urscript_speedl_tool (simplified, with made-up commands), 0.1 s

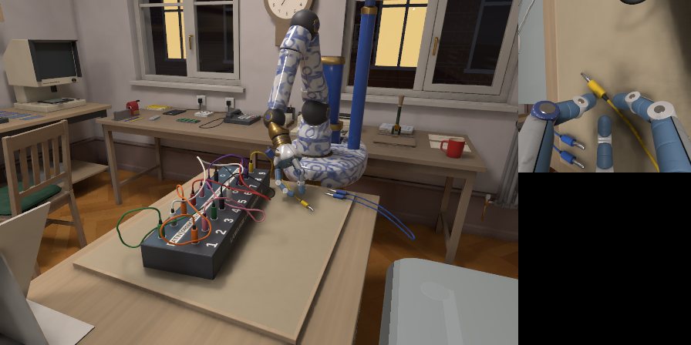R 124 430 959, 28 75 -60, -32 67 67, 24, tips 0 -20 147, 17 10 146, -17 10 146. Base. Camera 478, 0 36 93, 100 -1 0

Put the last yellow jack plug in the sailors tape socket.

speedl(in_tool([-0.006, -0.041, 0.056, 0.00, 0.00, 0.00]), a=5)
rq_move(211)
set_thumb([0.000, 0.000, 0.000])
set_index([0.000, 0.000, 0.000])
set_middle([0.000, 0.000, 0.000])
set_base([0.000, 0.000, 0.00])
